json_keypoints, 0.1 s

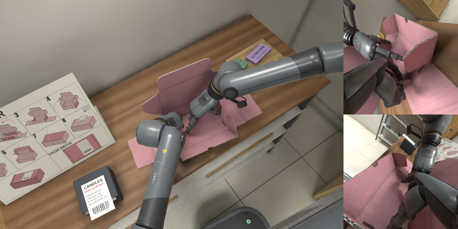R 514 -24 31, 1 -3 -100, 4 100 -3, 84, tips 16 -21 118, 30 113 121, 6 46 84, -13 41 73. L 547 104 32, 47 17 -87, -9 99 14, 0, tips 17 -34 107, 24 -50 108, 6 -45 62, -14 -42 56. Base. Camera 158 201 858, 46 -15 -88, -43 -90 -7
{"right": {"points": [513.6, -20.5, 150.5, 512.4, -76.3, 32.3, 516.2, 27.4, 28.9], "thumb": [15.9, -21.0, 118.5], "index": [29.8, 112.6, 120.7], "middle": [5.6, 46.2, 83.7], "ring": [-13.0, 40.7, 73.5]}, "left": {"points": [490.1, 83.9, 135.9, 545.6, 114.0, 33.4, 547.4, 94.3, 30.5], "thumb": [17.1, -33.5, 107.0], "index": [24.2, -49.6, 108.2], "middle": [5.6, -45.1, 61.7], "ring": [-13.5, -42.4, 56.4]}, "base": [0.0, 0.0, 0.000]}

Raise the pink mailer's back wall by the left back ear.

{"right": {"points": [514.9, -20.2, 151.0, 513.4, -76.6, 32.7, 517.3, 28.3, 29.3], "thumb": [15.7, -21.1, 118.8], "index": [29.7, 115.8, 118.8], "middle": [5.6, 49.2, 88.7], "ring": [-13.0, 39.1, 75.5]}, "left": {"points": [492.2, 84.4, 129.7, 546.7, 114.9, 26.8, 548.5, 95.2, 23.8], "thumb": [18.2, -41.0, 103.9], "index": [23.3, -43.4, 104.3], "middle": [5.6, -44.3, 64.0], "ring": [-13.3, -41.6, 56.8]}, "base": [-0.1, 0.0, 0.001]}
